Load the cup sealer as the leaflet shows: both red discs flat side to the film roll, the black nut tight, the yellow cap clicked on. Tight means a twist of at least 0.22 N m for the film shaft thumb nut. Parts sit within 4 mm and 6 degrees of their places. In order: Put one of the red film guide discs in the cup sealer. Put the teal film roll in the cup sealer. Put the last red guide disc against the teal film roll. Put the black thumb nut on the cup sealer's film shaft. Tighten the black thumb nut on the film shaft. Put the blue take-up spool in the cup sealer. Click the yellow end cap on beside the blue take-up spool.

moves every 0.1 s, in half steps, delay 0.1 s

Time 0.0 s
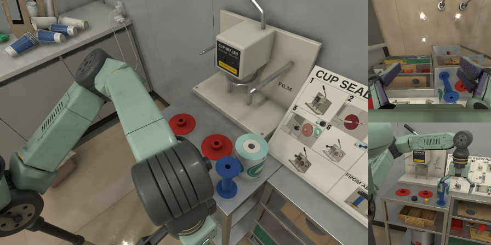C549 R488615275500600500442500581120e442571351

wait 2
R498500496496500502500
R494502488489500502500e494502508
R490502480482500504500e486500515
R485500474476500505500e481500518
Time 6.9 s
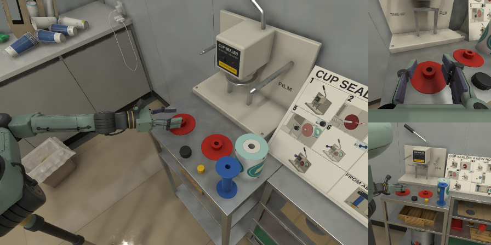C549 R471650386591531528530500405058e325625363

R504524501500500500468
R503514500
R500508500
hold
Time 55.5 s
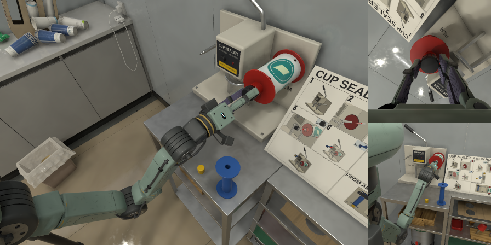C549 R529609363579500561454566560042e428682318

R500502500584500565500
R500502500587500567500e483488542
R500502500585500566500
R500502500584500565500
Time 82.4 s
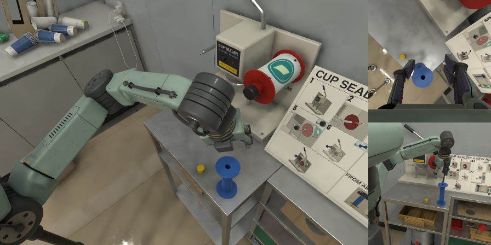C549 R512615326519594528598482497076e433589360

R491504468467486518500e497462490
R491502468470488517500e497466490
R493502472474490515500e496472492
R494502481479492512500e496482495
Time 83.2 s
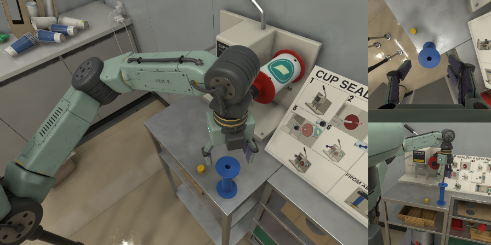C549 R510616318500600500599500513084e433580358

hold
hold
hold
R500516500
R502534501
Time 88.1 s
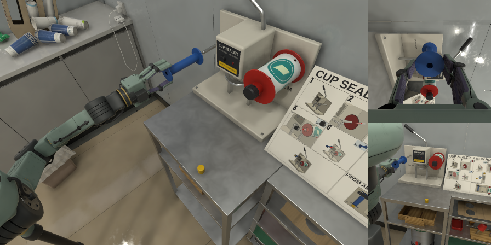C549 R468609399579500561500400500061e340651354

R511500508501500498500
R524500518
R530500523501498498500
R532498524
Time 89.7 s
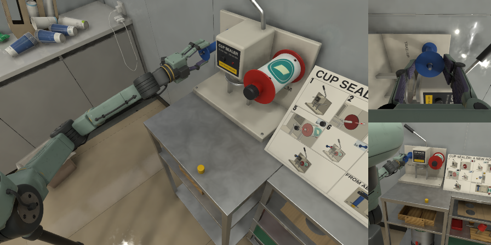C549 R502609425579499562499400500061e372644369

hold
R500500500500500500516
hold
hold
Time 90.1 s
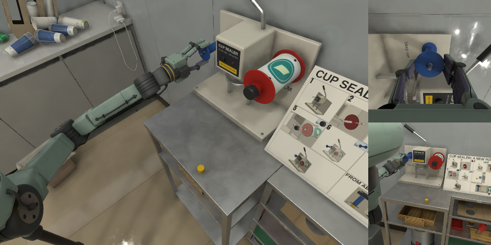C549 R502609425579499562500400500066e372644370

hold
hold
hold
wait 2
R478500483
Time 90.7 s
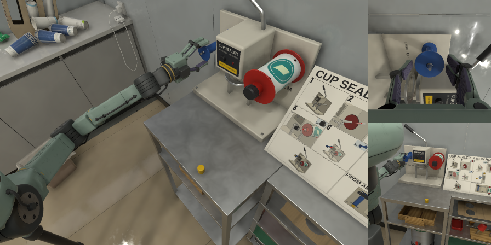C549 R502609425579499562499400500078e372644370

R459502462499500502500
R459512442492500511500e452484497
R473524430483502522500e463454510
R485530424477502530500
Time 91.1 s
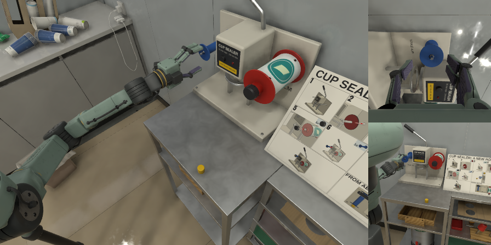C549 R495611416579506561504400503078e365645368

R495532426476500532500
R499534427475500534500
R501534426475500534500
R498532426475500534500
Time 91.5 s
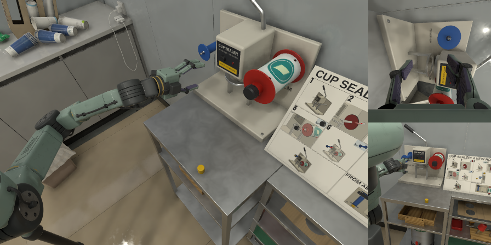C549 R493619398574536557529407522078e365630373

R497532428476500532500
R498532429474500531500
R499532427474500531500e548450513
R499532427475500534500
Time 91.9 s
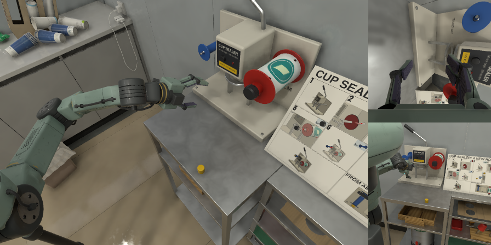C549 R493626383563561548548421538078e373620376

R498532426475500534500
R498532429476500532500
R498530429476502532466
R497530428476502532500
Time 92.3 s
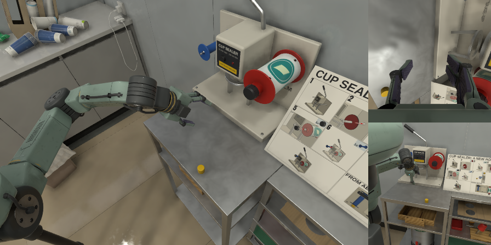C549 R492632369548579538563439548078e382615377

R498530426474500531500
R498532426474500531500e561472496
R498530429476500532500
R495528429476500532500e547442490
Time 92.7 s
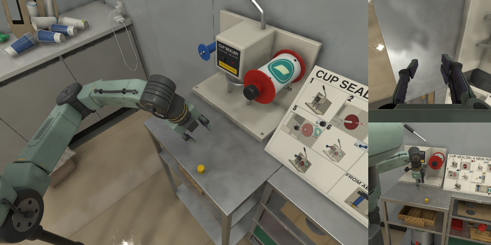C549 R492638354528593522574464557049e395611377

R497530428477500530500e546444489
R497524438480500527500e543472490
R499522444480500523500e544486488
R499516462484500518500e530482490
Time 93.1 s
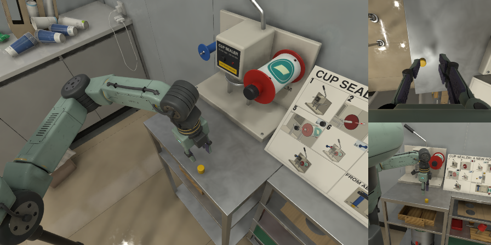C549 R491644338506600505579493560044e408601374

R498510476490500513500e518482493
R500506487e508488496
R500504493497500500500
hold
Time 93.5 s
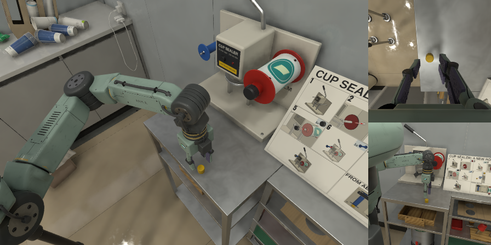C549 R491646335500600501580500561044e411598373

hold
hold
R502516501
R503532500
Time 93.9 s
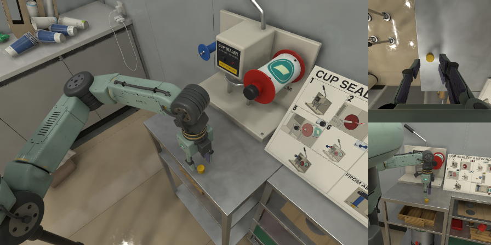C549 R491646334500600500580500561044e410599373

R503540500
R502538501
R500530500
R500524500502498501468
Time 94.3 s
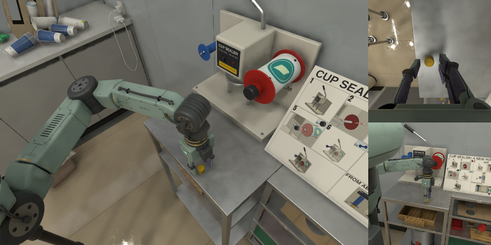C549 R491655334500600500580500561044e410604374

R500514500
R500508500500500500500
hold
hold
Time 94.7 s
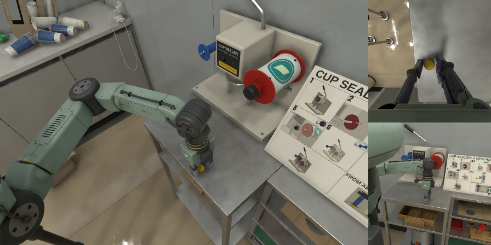C549 R491657335500600500579500561023e411605374

hold
hold
hold
R500474503501500498500
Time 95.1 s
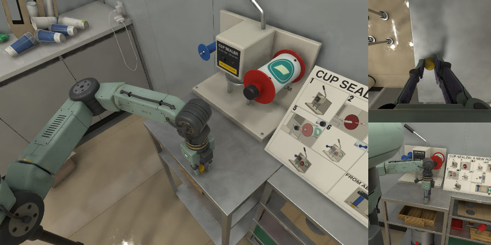C549 R491657335500600500579500561022e411605374

R499448512504500495500e493468500
R499446534511500486500e468464506
R500458557518500476500
R501464568522500471500
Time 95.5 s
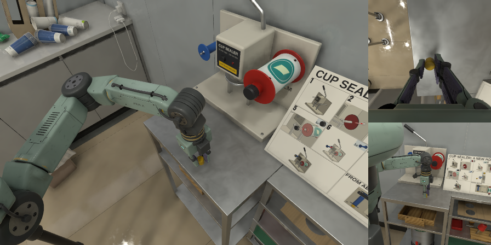C549 R491647341510599508579487561022e404599375

R502466571523500470500
R503466570526500469500
R503466570524500471500e432492507
R501466568523500470500
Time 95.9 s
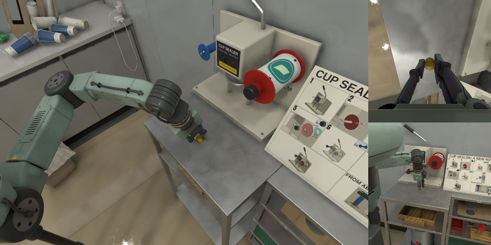C549 R492640356531592525573460556022e391598377

R500466570523500470500
R500466570523500470500
R501468568523500470500
R501468568524500471500
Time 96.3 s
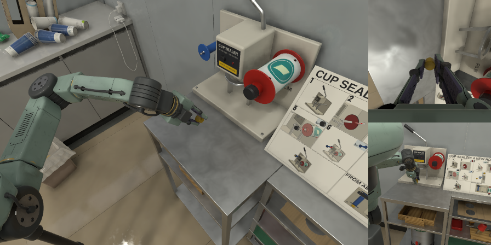C549 R492632371550577539561437547022e377601377

R500466570524500471500e444524495
R500466570524500468500e443528492
R500464570524500468500
R500466567523500470500
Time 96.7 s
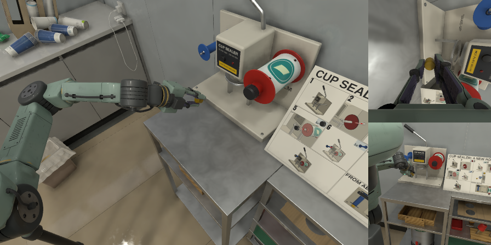C549 R492625386565557551545418534022e366606376

R499466569523500470500
R499466569524500468500
R500466567524500468500
R501464568523500470500
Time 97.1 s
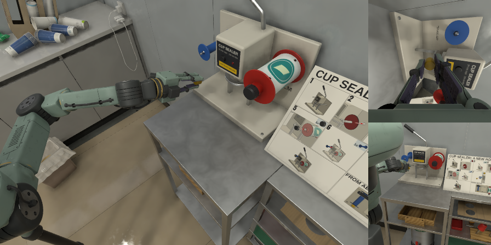C549 R492619399574535557528406521022e359615374

R500464567523500470500
R498468563523500472500
R499474552520500477500
R500482537513500482500
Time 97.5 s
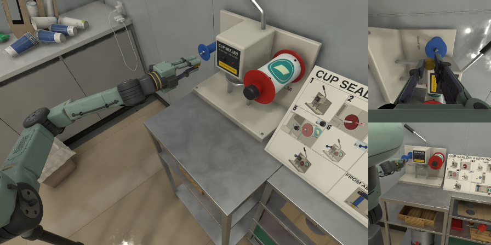C549 R492611414579507561506400504022e357631370

R501488526510500487500
R500494513
hold
hold
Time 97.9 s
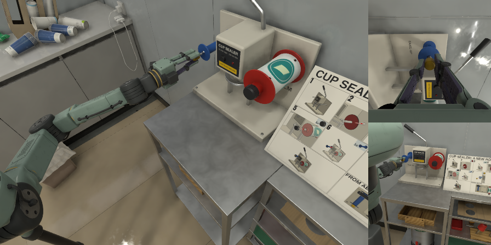C549 R492609418579500561501400499022e357635369

hold
R510502507498500499500
R519502514
R522502517500500497500
R520500517
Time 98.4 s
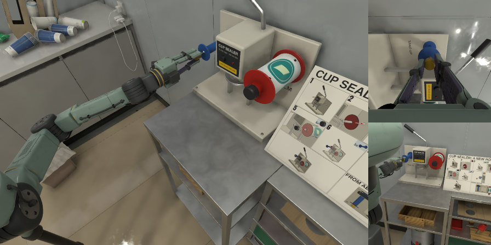C549 R494609419579500561500400500022e360636370

R519500514
R518500513
R511500508
hold
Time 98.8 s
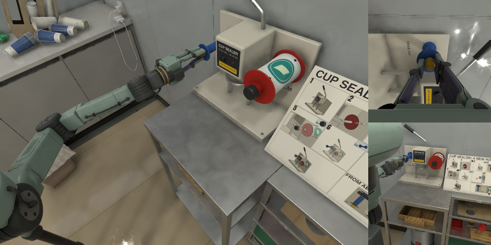C549 R497609421579500561499400500022e363636371

hold
R505500504
R498500499
hold
R498500499
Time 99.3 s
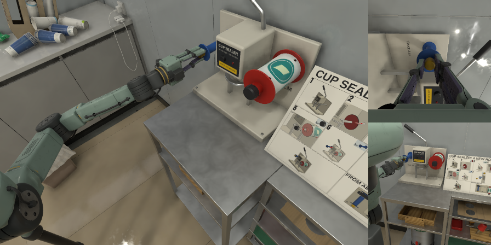C549 R497609421579500561499400500022e363636371

hold
hold
R498500499500500500524
hold
hold
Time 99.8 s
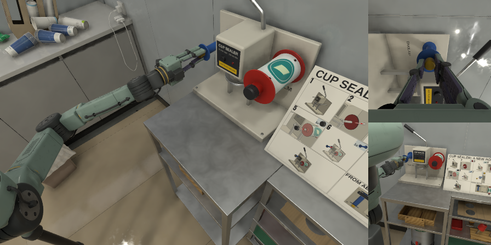C549 R497609421579500561499400500027e363636371

hold
hold
hold
R489500492e484494498
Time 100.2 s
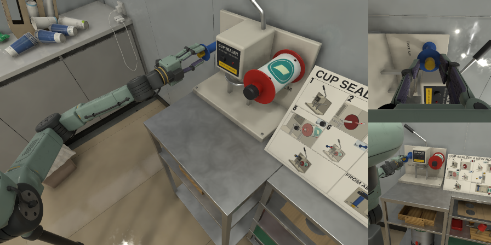C549 R497609421579500561499400500046e363636371

R471500478e469498492
R449496462
R434490448
R429484445
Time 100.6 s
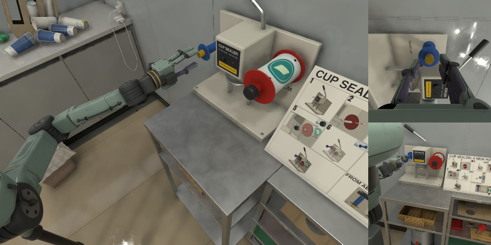C549 R489609415579499561499400500046e357636369

R439480452
R452482464
R465488474
R479492484
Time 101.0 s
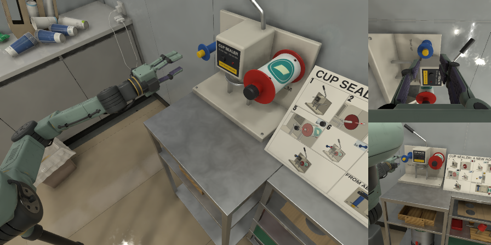C549 R476605405579499561499400500046e342636363

hold
hold
hold
hold
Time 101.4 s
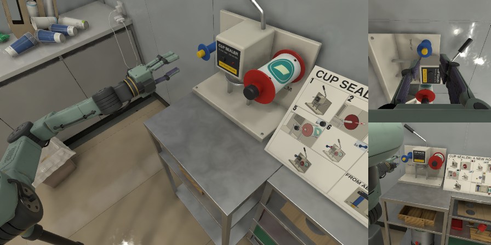C549 R475604405579500561499400500046e341635362

hold
hold
hold
hold
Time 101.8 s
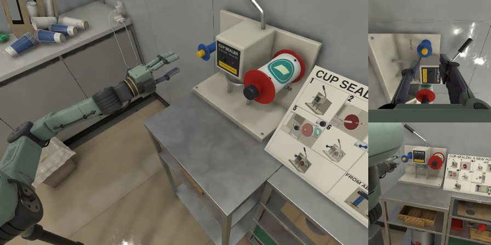C549 R475604405579500561499400500046e341635362

hold
hold
hold
hold
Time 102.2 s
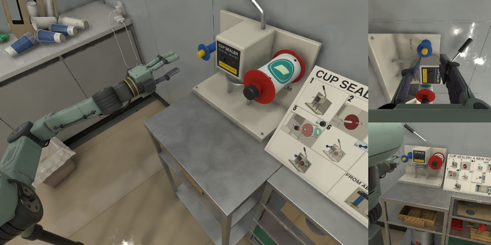C549 R475604405579500561499400500046e341635362

done
